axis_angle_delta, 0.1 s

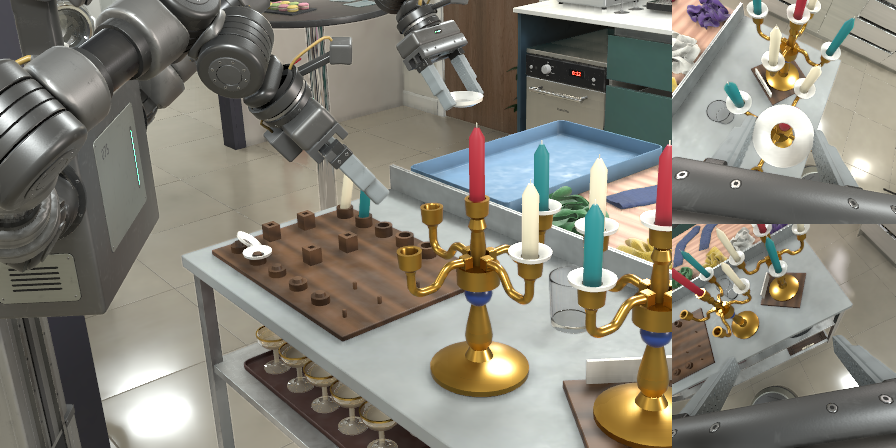R 498 -277 525, 55 30 -78, 39 -92 -8, 110. L 656 157 490, 45 -39 -80, -66 -76 1, 64. Camera 542 -1300 889, -6 92 -39, 100 4 -7

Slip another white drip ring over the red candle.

right position: 0.0 0.0 0.0
left position: 1.6 -3.3 -0.6; rotation: -0.16 -0.95 0.27 0.3; gripper: 6.2
